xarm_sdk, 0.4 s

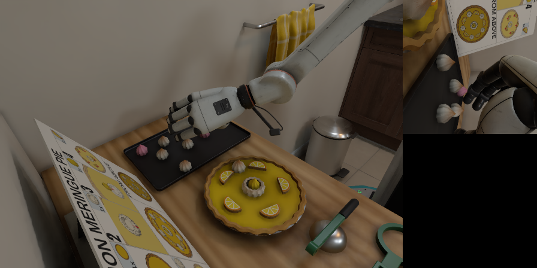R 589 -591 921, 3 -76 -65, 98 -11 18, 47, tips 21 32 176, 30 101 178, 6 100 177, -18 101 173, -39 104 155. Camera 991 -122 1370, -56 -57 -60, -68 73 -6
arm.set_servo_cartesian([589.2, -591.3, 921.1, 164.6, 48.0, 71.8])
arm.set_gripper_position(292)
arm.move_thumb(20.7, 32.3, 176.3)
arm.move_index(29.6, 100.7, 177.9)
arm.move_middle(5.6, 100.0, 177.4)
arm.move_ring(-17.7, 101.1, 173.0)
arm.move_little(-39.0, 104.0, 154.9)

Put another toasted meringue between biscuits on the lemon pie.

arm.set_servo_cartesian([590.1, -590.3, 888.8, 164.6, 48.1, 71.8])
arm.set_gripper_position(277)
arm.move_thumb(21.7, 35.8, 176.3)
arm.move_index(30.1, 100.3, 177.9)
arm.move_middle(5.6, 100.1, 177.3)
arm.move_ring(-17.7, 99.2, 173.0)
arm.move_little(-39.0, 102.0, 154.9)
